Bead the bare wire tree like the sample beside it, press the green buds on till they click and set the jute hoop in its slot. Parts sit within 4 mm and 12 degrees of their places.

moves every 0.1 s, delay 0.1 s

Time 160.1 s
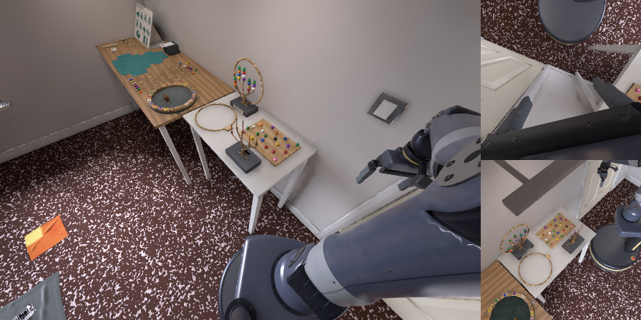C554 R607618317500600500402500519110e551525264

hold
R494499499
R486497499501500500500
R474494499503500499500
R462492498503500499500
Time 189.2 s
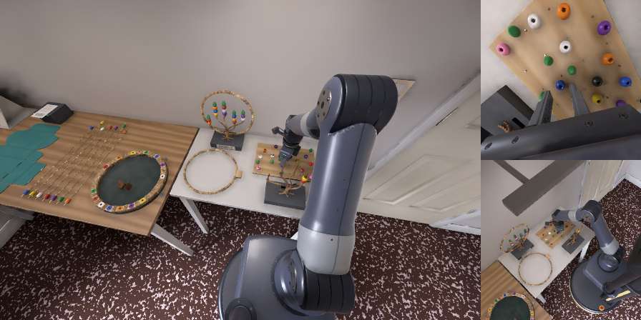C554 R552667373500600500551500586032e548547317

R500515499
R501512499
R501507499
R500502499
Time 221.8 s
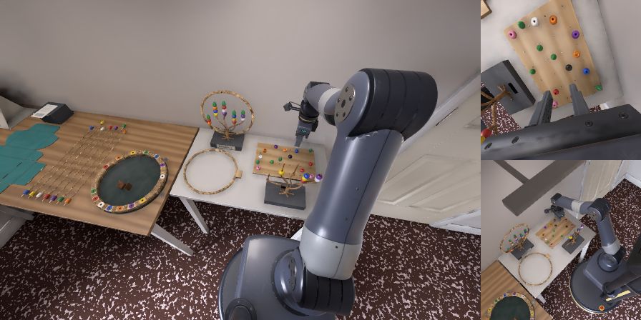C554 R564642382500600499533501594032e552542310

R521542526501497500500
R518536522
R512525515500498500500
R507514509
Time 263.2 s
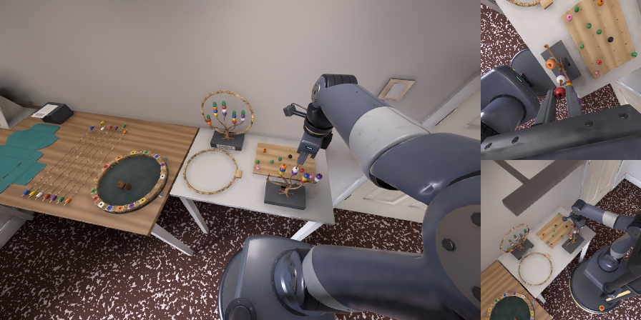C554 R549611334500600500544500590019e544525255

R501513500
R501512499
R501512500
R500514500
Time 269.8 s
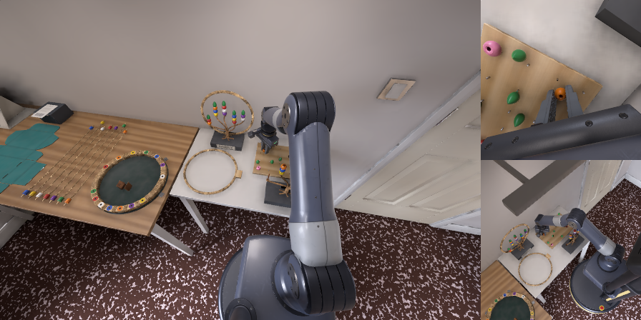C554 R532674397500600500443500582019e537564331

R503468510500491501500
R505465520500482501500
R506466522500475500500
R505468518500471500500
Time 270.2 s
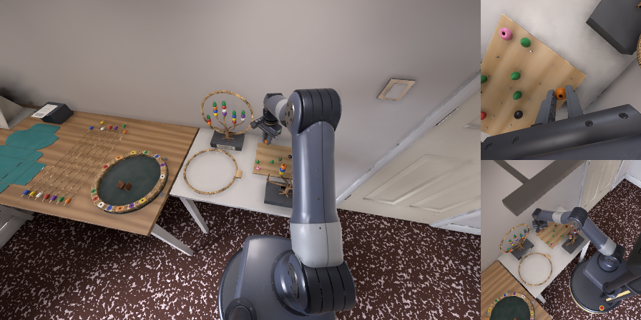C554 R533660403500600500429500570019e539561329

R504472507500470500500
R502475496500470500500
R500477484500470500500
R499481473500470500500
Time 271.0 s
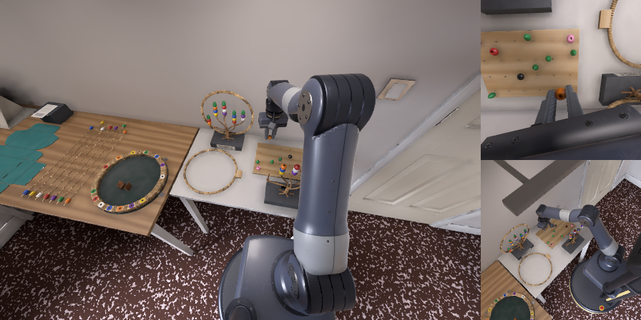C554 R533642387500600500401500486019e539546315

R495487447499470500500
R495487448500470500500
R495487447500470500500
R495488448499470500500
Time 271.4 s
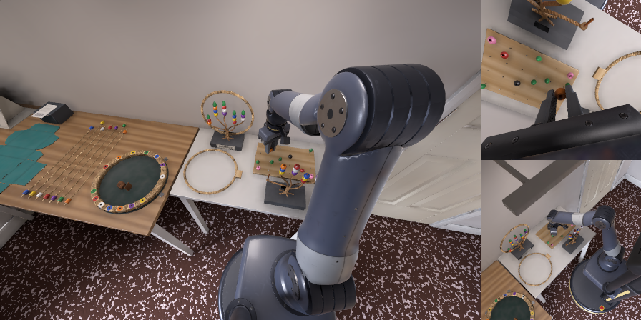C554 R531637364500600501417500443019e539534297

R496488449499470500500
R496488453499473500500
R497491463500479500500
R498494475500486500500
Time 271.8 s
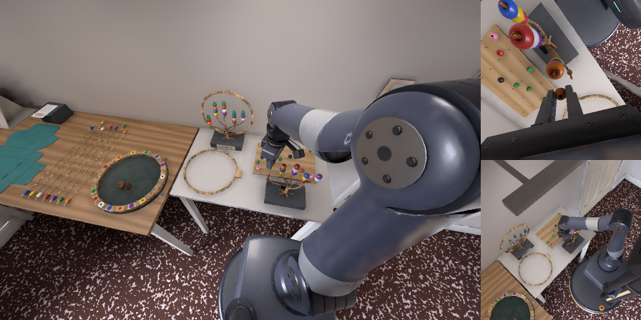C554 R529632343500600500448501414019e541527277

R499497488499493500500
hold
hold
hold
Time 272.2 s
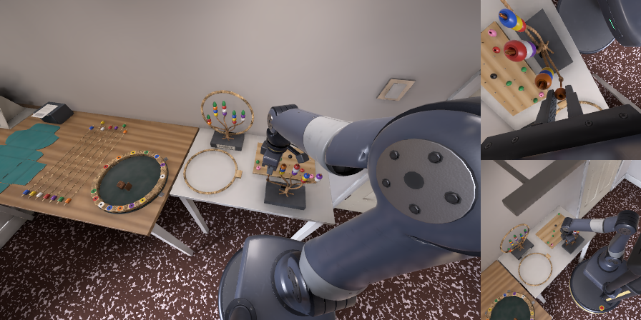C554 R528631338500600500457500410019e541526270

hold
hold
R500500501
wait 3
R500507499
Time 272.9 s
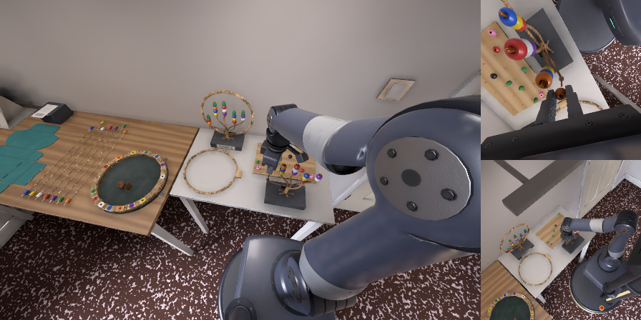C554 R528631339500600500456500410019e541526271

R500514498
R500515499
R500514499
R501517499
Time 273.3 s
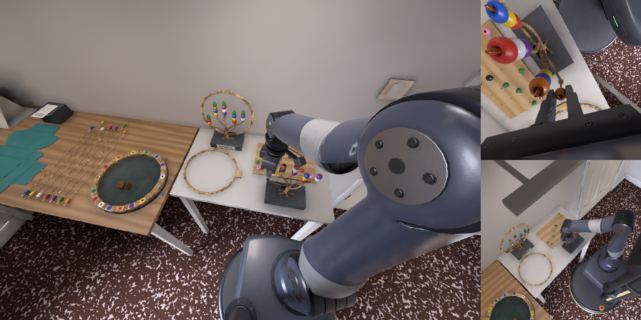C554 R528637339500600500456500410019e541526274

R501520500
R501521500
R501520499
R501513499
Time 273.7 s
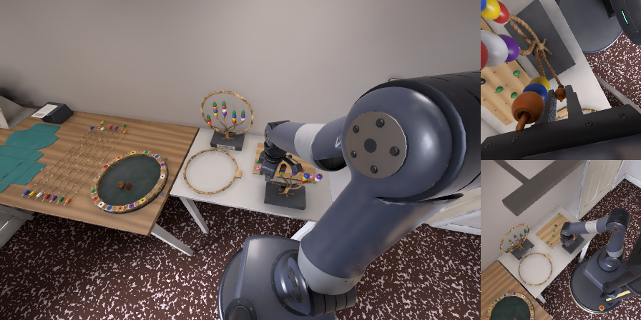C554 R528646339500600500456500410019e540528280

hold
hold
hold
R501499499500500500513
hold
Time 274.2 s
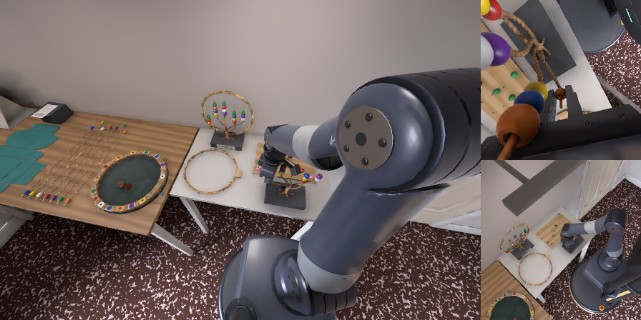C554 R528648339500600500456500410019e539529282

hold
hold
R500494500
R501483500
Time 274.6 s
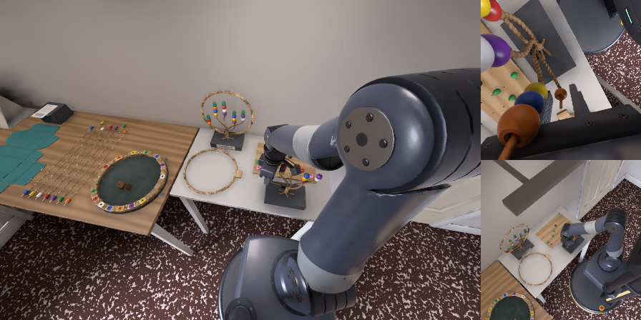C554 R528648338500600500456500410032e539528282

R503473503
R506466508500502501500
R513472519500507500500
R524487534500511500500
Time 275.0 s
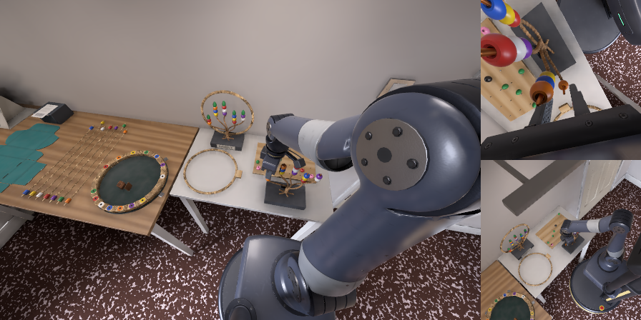C554 R529637340500600500455500411032e541527276

R532501543500515500500
R537509543500517500500
R539516535500517500500
R542524528500518500500
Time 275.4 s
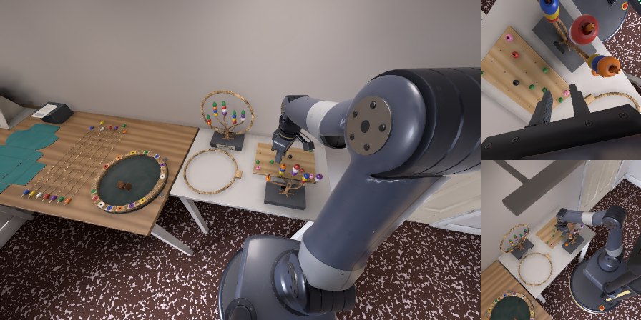C554 R541635357500600500438499422032e543530288

R543531519501518499500
R542536509501517499500
R541538502500516499500
R538538500500514499500
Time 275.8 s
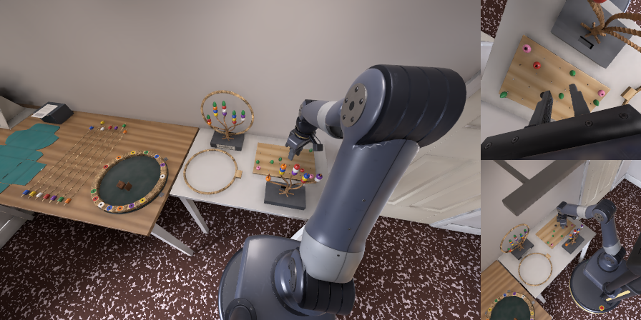C554 R560648366499600500419499441032e550537302

R532533499501512500500
R524525498501509500500
R514514498500506499500
R506505499
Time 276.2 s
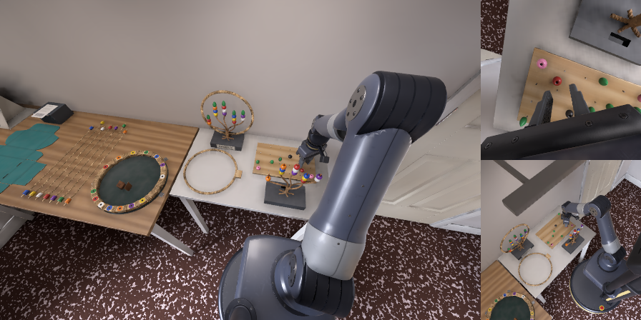C554 R574662366499600500410499457032e558543310

hold
hold
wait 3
R499499499
hold
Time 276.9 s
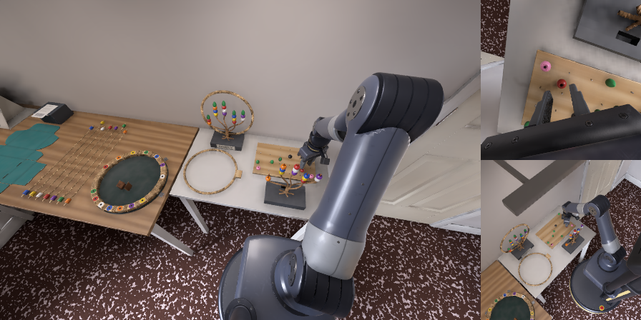C554 R575664366500600499409500459032e559544311

hold
hold
R500507499
R500514499
R500517499
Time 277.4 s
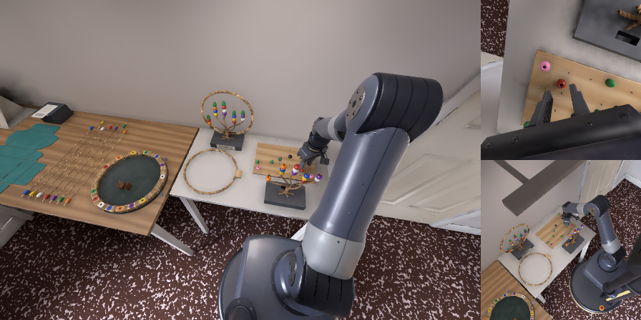C554 R575665366500600499409500459032e559545312

R499517499
R500516499
R500513499
R500507499
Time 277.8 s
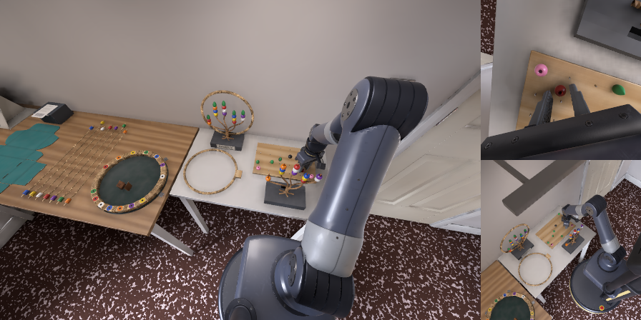C554 R575672366500600499409500459032e560548316

R500502499
hold
R500500499501500500477
hold
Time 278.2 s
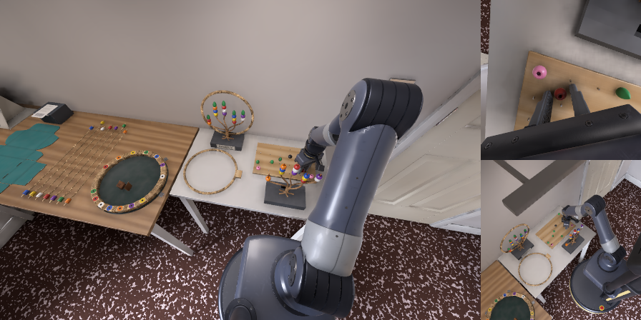C554 R575674366500600499409500459032e561550317

R500499499
hold
hold
hold
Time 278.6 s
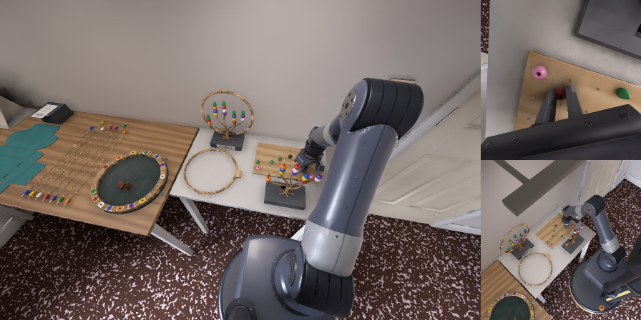C554 R575674366500600500409500459019e561549317

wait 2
R500489499
R498478499500499500500
R489468500500495500500
R478464500500491500500
R469461500500488500500
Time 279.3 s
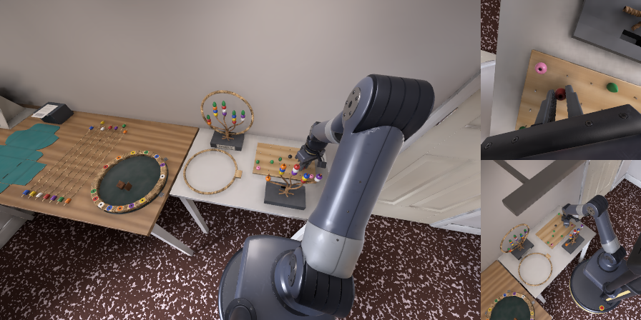C554 R573666366500600500410500456019e558545312

R464462499499487501500
R462464497499486501500
R461465493500484500500
R462468485500484500500
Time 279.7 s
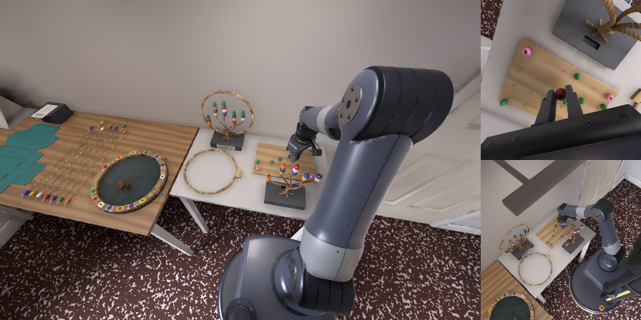C554 R557650365500600500420500439019e549537302

R462470477500484501500
R464475470500484501500
R467479465500484501500
R471484462499486500500
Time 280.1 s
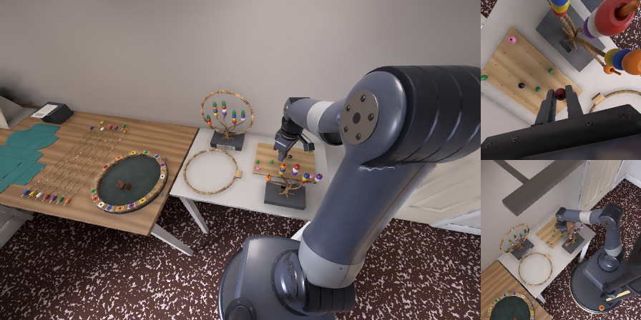C554 R541637356500600500438501422019e543530288

R475487462499487500500
R481491470500490501500
R488495479500494501500
R494498489499497500500
